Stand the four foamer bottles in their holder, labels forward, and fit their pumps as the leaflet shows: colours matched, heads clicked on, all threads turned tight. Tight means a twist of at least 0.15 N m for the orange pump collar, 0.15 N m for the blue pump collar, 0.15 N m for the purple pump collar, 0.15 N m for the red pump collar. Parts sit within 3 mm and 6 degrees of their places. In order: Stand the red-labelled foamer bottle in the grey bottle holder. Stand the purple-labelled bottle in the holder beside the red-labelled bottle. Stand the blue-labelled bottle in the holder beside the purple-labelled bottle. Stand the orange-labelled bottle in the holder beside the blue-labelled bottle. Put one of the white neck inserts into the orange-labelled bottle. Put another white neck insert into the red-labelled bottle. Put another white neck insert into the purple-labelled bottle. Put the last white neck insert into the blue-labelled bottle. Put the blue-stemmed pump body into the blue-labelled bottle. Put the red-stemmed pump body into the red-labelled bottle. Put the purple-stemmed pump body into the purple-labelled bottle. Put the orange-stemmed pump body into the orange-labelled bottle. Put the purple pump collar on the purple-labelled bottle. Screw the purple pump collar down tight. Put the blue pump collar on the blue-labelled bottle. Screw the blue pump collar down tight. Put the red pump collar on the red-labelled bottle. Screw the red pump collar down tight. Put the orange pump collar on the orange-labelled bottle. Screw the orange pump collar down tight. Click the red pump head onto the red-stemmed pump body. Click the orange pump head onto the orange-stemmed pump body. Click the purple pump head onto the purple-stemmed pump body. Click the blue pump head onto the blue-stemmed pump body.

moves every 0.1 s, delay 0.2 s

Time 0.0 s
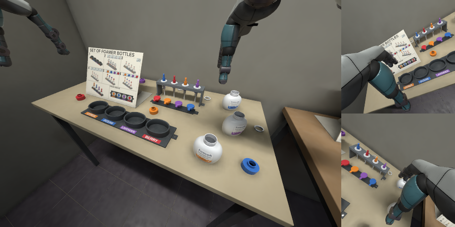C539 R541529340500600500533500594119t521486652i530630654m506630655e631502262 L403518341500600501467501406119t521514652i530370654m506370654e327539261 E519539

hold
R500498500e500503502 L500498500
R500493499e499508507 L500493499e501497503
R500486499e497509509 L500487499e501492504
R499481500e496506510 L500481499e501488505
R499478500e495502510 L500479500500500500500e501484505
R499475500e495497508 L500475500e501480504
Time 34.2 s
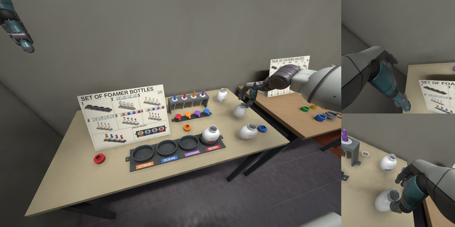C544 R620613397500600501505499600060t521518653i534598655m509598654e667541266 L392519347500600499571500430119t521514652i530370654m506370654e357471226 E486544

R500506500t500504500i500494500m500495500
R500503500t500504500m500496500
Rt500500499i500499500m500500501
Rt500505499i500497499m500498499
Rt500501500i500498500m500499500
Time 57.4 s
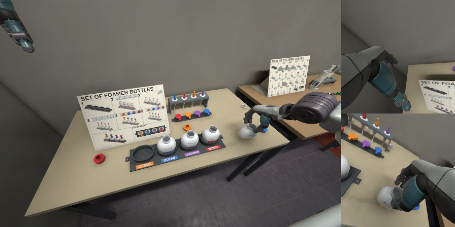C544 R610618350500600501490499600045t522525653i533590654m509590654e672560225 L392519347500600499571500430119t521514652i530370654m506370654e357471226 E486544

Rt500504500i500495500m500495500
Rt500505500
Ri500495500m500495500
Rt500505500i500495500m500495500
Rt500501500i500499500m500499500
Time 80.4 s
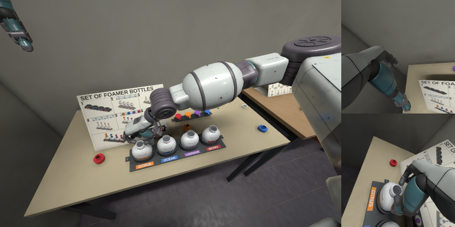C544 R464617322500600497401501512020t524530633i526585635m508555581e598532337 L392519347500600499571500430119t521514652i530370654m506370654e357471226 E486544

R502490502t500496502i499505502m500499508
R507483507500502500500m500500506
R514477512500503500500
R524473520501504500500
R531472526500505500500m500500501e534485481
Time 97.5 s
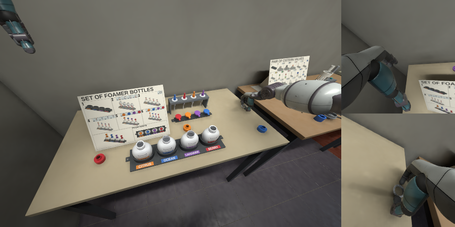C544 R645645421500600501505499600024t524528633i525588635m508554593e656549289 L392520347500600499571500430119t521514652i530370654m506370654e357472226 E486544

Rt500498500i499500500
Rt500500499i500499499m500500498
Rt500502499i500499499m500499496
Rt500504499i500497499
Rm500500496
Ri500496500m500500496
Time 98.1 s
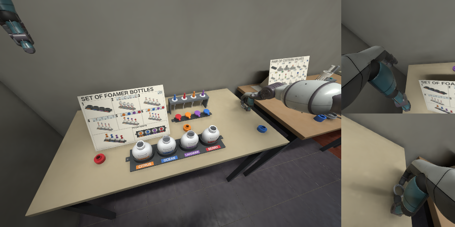C544 R645645421500600501505499600021t524529633i525586634m508554591e656549289 L392520347500600499571500430119t521514652i530370654m506370654e357472226 E486544

Rm500500496
Rm500500496
Rt500503499m500500496
R500499500
R500497500m500501498
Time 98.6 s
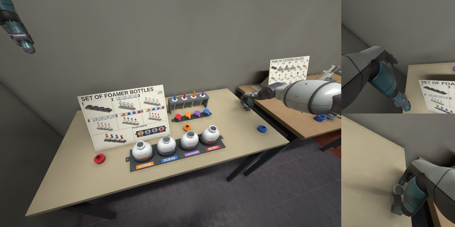C544 R645645421500600501505499600019t524530633i525585635m509554585e656549289 L392520347500600499571500430119t521514652i530370654m506370654e357472226 E486544

R499493500
R496489499500499500500i501496499m500501499
R489484496500496500500
R480482491500493500500
R468482486500490500500t500503500i500496499
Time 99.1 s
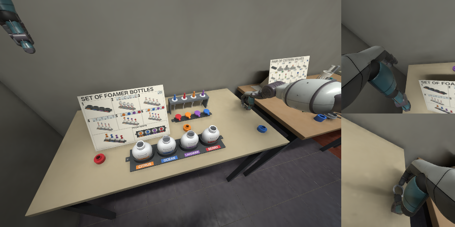C544 R644642421500600501505499600018t524531633i525584635m508555581e656548288 L392520347500600499571500430119t521514652i530370654m506370654e357472226 E486544

R458483482500487500500
R452484479500485501500t500503499
R449485477499484501500
R449485477499484501500
R448485478499484501500e503494495
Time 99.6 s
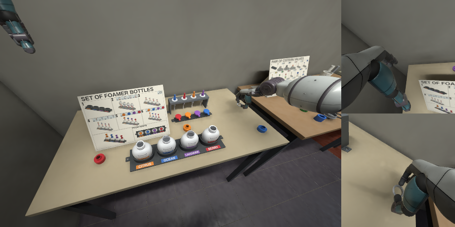C544 R627634414500600502486498599017t524531634i526583635m508555581e660546282 L392520347500600499571500430119t521514652i530370654m506370654e357472226 E486544

R449486478499484501500
R449485478499483501500
R449486478499483501500
R449485478499484501500
R449485477499484501500
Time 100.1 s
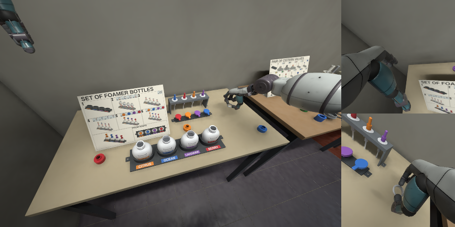C544 R601626402500600502459498591017t524532633i525583635m508555581e661544279 L392520347500600499571500430119t521514652i530370654m506370654e357471226 E486544

R450486474499484501500
R453487471499483501500e499496503
R456488467500483500500e499495502
R458488463500483500500
R460490459499484501500
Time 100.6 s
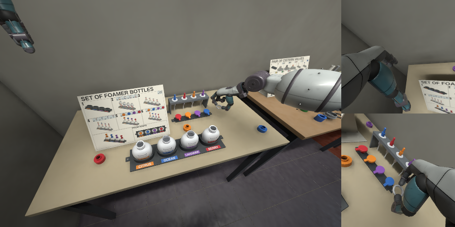C544 R576619390500600502435499576017t524532633i525583635m508555581e661543280 L392520347500600499571500430119t521514652i530370654m506370654e357471226 E486544

R461491458498484501500
R461490459499483501500
R461490459499483500500
R461490459499484500500
R461489459499484501500e495495510
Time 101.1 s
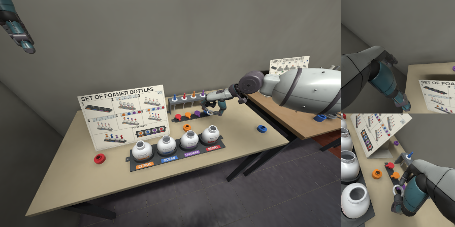C544 R556613370500600502416498554017t524532633i525583635m508555581e661543280 L392520347500600499571500430119t521514652i530370654m506370654e357472226 E486544

R461490458499483501500e492496513
R461490460499483501500e492497515
R462493461499484500500
R467497466499486500500
R475502473499489500500
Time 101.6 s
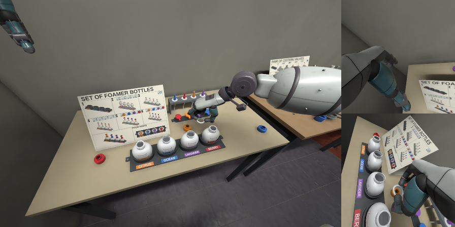C544 R536608349499600503404499528017t524532633i525583635m508555581e658542285 L392520347500600499571500430119t521514652i530370654m506370654e357471226 E486544

R484506483499493501500
R492509491
R498507497
R500504499499500500500
hold
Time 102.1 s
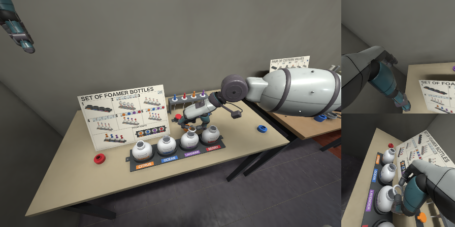C544 R525609337499600502401499512017t524532633i525583635m508555581e655542292 L392520347500600499571500430119t521514652i530370654m506370654e357471226 E486544

hold
hold
R500503501501500501500
R499508501502500502500
R499513500502500502500
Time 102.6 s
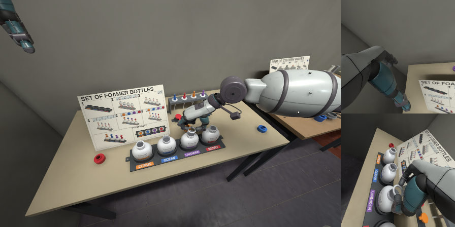C544 R525610337499600501401499512017t524532633i525583635m508555581e654542292 L392520347500600499571500430119t521514652i530370654m506370654e357471226 E486544

R499515500501500502500
R500513501
R500510501
R500506500501500500500
hold
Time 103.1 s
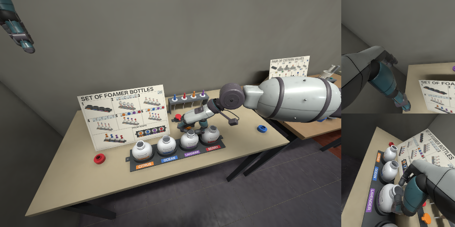C544 R524616338496600503401496512017t524532633i525583635m508555581e655544291 L392520347500600499571500430119t521514652i530370654m506370654e357472226 E486544

R500501499
hold
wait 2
R500499501t500501499i500498499
Rt499500500i500499500
R500499500t500499500i500501500
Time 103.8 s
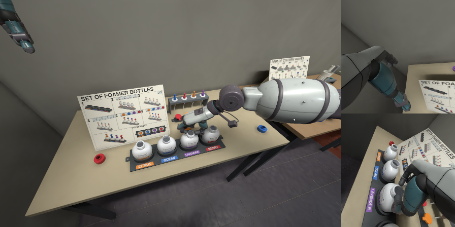C544 R524617337496600504401496512017t524532633i525583635m508555581e655545291 L392520347500600499571500430119t521514652i530370654m506370654e357471226 E486544

hold
Rt501498500i500502500
Rt500498500
Rt500495500i499506500m500499503
R500499501t500499500i500502500m500499507
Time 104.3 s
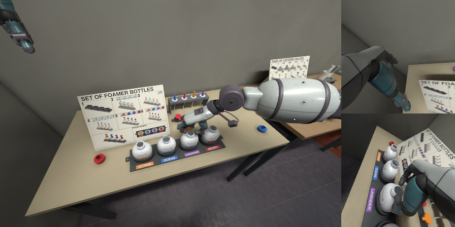C544 R524617337496600504401496512019t524531633i525584636m508555581e655545291 L392520347500600499571500430119t521514652i530370654m506370654e357471226 E486544

R500496501t500496500i500504499m500499509
R500491503500501500500t499495503i499505501m500500507
R501485509500506500500t500495502m500500505e500491500
R502480519499511500500e501492500
R503479531499518500500e498493503
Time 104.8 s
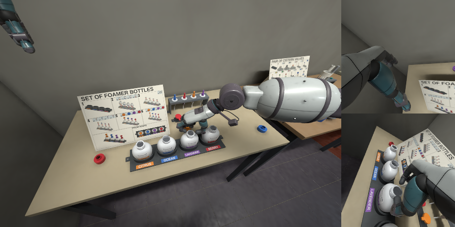C544 R524615338496600504401496513026t524525634i525590635m508554590e655544291 L392520347500600499571500430119t521514652i530370654m506370654e357471226 E486544

R504481541499524500500e497496505
R504482548499529500500e493494510
R505483551499530501500e491495512
R505485552500531500500e490494515
R505484552500531500500
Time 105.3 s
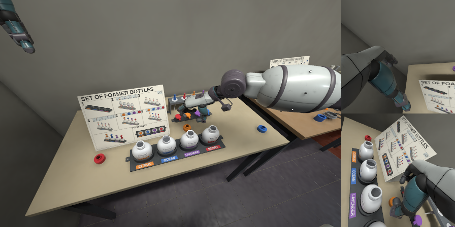C544 R526606354497600503411496545031t524523635i524593637m508554592e653541293 L392520347500600499571500430119t521514652i530370654m506370654e357471226 E486544

R505484552500531500500
R505484553500531500500
R505485552501531499500
R505485552501531499500e475490527
R505484552501531499500
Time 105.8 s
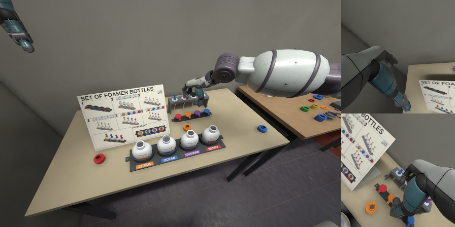C544 R529597380497600501446497584031t524523635i524593637m508554592e646538303 L392519347499600499571500430119t521514652i530370654m506370654e357471226 E486544

R504485552500531499500
R502493550500530498500
R498500548500529498500e460496533
R493514544500527498500e458499532
R487525540501525499500e454504532
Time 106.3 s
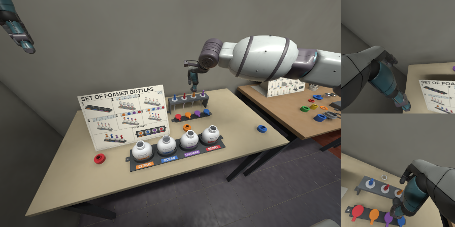C544 R531590406497600500496500600031t524523635i524593637m508554592e632535317 L392520347499600499571500430119t521514652i530370654m506370654e357472226 E486544

R483538536501523498500
R480542535501522498500
R479547534500521499500
R479546534501521499500e442521525
R480547532501521499500e440522522
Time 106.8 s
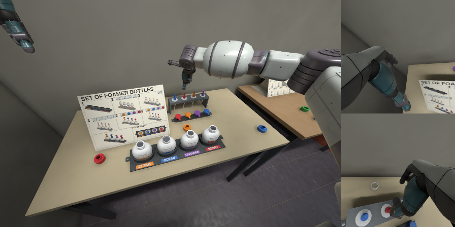C544 R525603426498600499539501592031t524523635i524593637m508554592e609539333 L392520347499600499571500430119t521514652i530370654m506370654e357471226 E486544

R481545530501520498500e440523517
R485544523501516499500e449525512
R489537517501511499500e460521507
R495528509501506499500
R498518504
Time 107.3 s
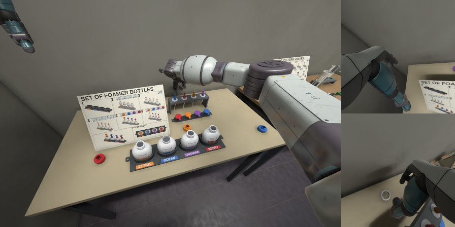C544 R516625441498600499568502574031t524523635i524593637m508554592e580550342 L392520347499600499571500430119t521514652i530370654m506370654e357471226 E486544

R500509500
hold
R500501500
hold
hold
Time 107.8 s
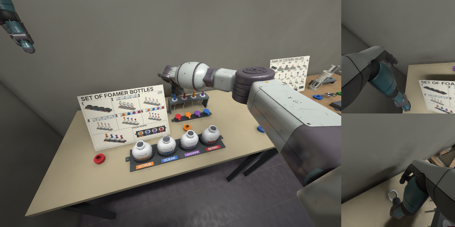C544 R514633444499600500571501570031t524523635i524593637m508554592e574555343 L392520347500600499571500430119t521514652i530370654m506370654e357471226 E486544

hold
R500504499t500502498i501499498
R500508499t499503499i500498499
R500516499t500501499i500499499
R501520500t500500499
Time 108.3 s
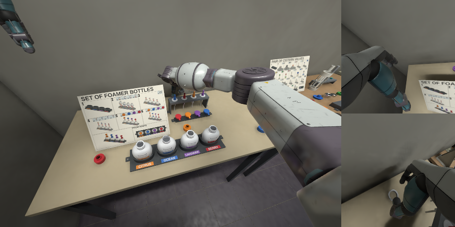C544 R514635444499600500571501570030t524523634i525593636m508554592e574555343 L392520347500600499571500430119t521514652i530370654m506370654e357472226 E486544

R501521500
R500517500
R499513499e496503500
R500508500e497500501
Re499500500
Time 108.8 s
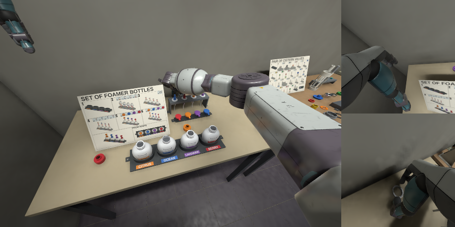C544 R515644444499600500571501570028t524524633i524592635m508554592e572560343 L392520347500600499571500430119t521514652i530370654m506370654e357471226 E486544

hold
hold
Rt500501500i500498500
Rt500504500i501495500
hold
Rt500504500i501495500
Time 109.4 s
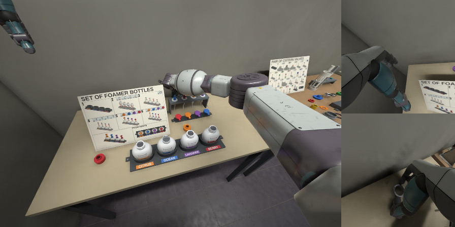C544 R515645444499600500571501570028t524524633i524592635m508554592e572561343 L392520347500600499571500430119t521514652i530370654m506370654e357472226 E486544

Rt500504500i500495500
Ri500495500
Rt500499500i500499500
Rt500500499i500498499m500500498
Rt500502499m500500496
Rt500504499i500496499
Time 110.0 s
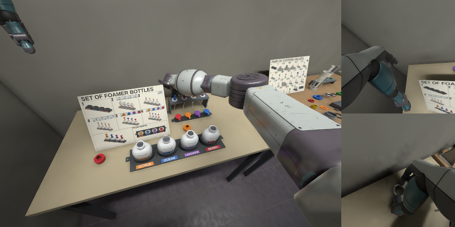C544 R515645444499600500571501570021t524528633i525585635m508554592e572561343 L392520347500600499571500430119t521514652i530370654m506370654e357472226 E486544

Rm500500496
Ri501496499m500500496
Rm500500496
R500501500m500500496
R500500500m500500496
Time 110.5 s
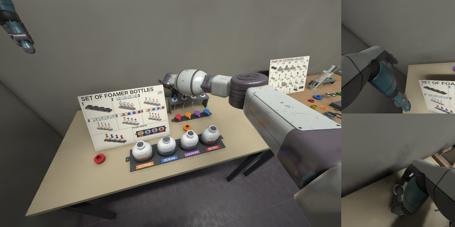C544 R515645444499600500571501570019t524530633i525584635m509554586e572561343 L392520347500600499571500430119t521514652i530370654m506370654e357472226 E486544

R500498500
R500493499m500501498
R499486499t500502500i500496500
R499475497500498500500
R498465493500496500500e516480500
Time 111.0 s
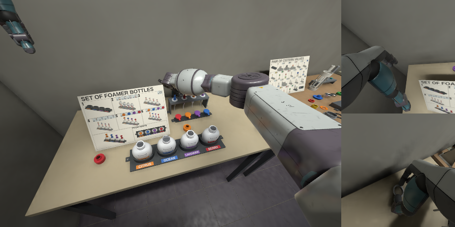C544 R515643444499600500571501570017t524531633i526583635m509555581e572560343 L392520347500600499571500430119t521514652i530370654m506370654e357472226 E486544

R499456489500495500500t500503499i501496498e520475500
R498449487499493500500e523472498
R498445485499492500500e523471497
R498444484499491500500e523472496
R497444484499492500500e522472494
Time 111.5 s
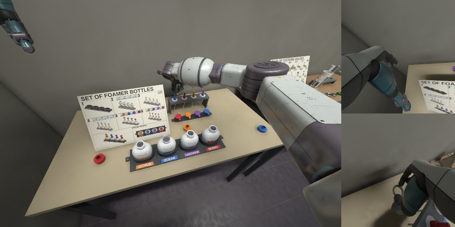C544 R514622439499600500565500576017t524532634i526582635m509555581e580550343 L392520347500600499571500430119t521514652i530370654m506370654e357471226 E486544

R497445483499492500500e518473495
R496444483499491500500e519473493
R498444484499491500500e517473493
R497446482499490500500
R496451479499489500500
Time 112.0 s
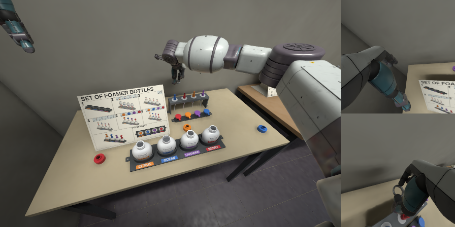C544 R512594431500600501553500585017t524532634i526582635m509555581e591536340 L392520347500600499571500430119t521514652i530370654m506370654e357471226 E486544

R495462471499485500500
R494473463499481501500e528487487
R493485454499476501500
R491493448499472500500
R491499444499470500500
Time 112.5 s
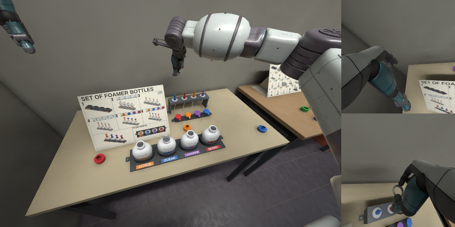C544 R510575416500600501529499596017t524532634i526582635m509555581e602527335 L392520347500600499571500430119t521514652i530370654m506370654e357472226 E486544

R490501443499470500500e534502481
R490501443498470501500
R490500442498470501500
R490500442498470501500
R490501442499470501500e524504483
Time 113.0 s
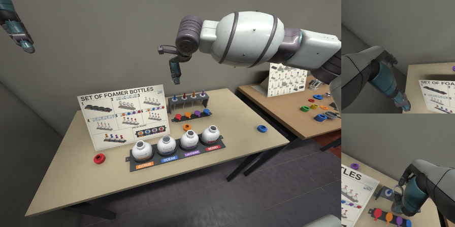C544 R505573388500600501478499597017t524532634i526582635m509555581e619527326 L392520347500600499571500430119t521514652i530370654m506370654e357472226 E486544

R490505445498470501500e520503485
R491511447498472501500e516505487
R491521451498474501500
R492529454499475501500
R493536457498477500500
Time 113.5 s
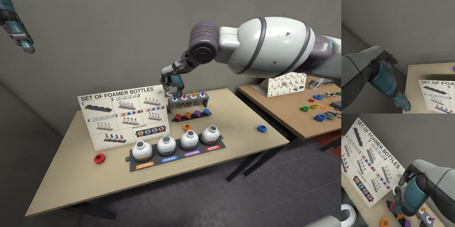C544 R500576360500600502433499575017t524532634i526582635m509555581e630530318 L392520347500600499571500430119t521514652i530370654m506370654e357472226 E486544

R493540459498478500500
R492542460499479501500e504517497
R493543461499480501500e502517498
R494540466499482501500e501516499
R496536473499486500500
